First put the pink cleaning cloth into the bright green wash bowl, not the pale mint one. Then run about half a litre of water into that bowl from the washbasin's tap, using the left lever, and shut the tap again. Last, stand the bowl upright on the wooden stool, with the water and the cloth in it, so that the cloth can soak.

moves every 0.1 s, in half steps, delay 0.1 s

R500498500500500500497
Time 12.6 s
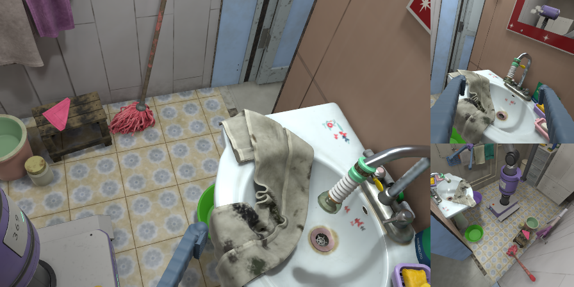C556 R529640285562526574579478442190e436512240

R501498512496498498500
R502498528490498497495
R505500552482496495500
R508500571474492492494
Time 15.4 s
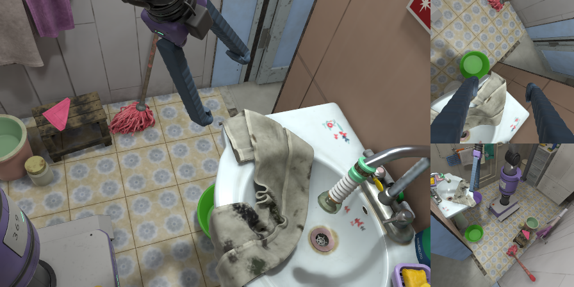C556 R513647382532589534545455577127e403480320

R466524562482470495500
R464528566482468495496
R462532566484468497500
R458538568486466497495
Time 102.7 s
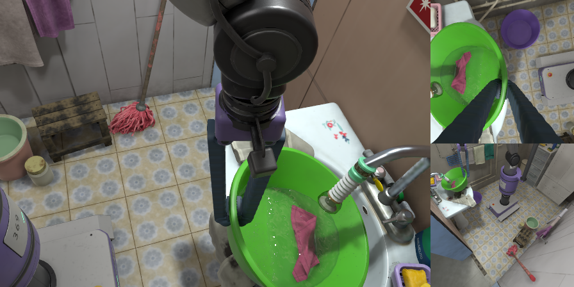C556 R520656313508600500400508500002e425486313

hold
hold
hold
hold
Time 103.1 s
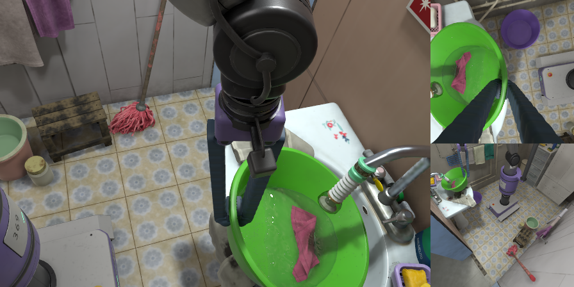C556 R520656313508600500400508500002e425486313

hold
hold
hold
hold
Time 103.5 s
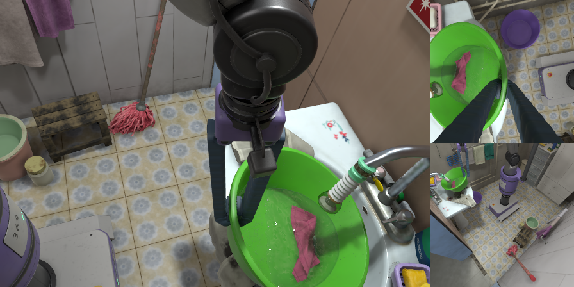C556 R520656313508600500400508500002e425486313

hold
hold
hold
hold
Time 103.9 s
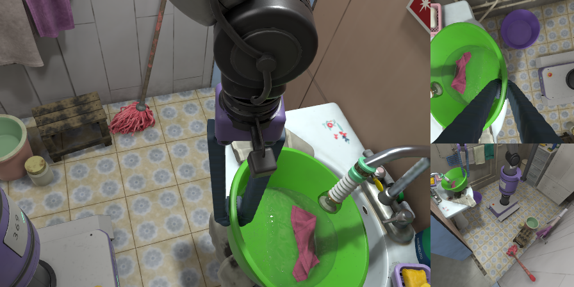C556 R520656313508600500400508500002e425486313

hold
hold
hold
hold
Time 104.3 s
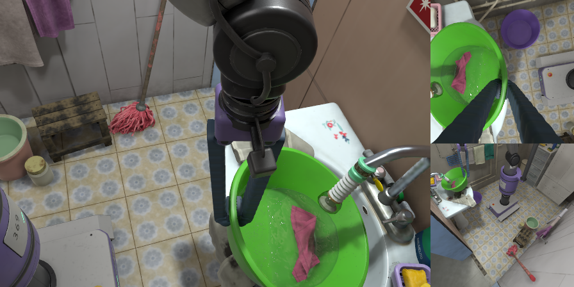C556 R520656313508600500400508500002e425486313

hold
hold
hold
hold
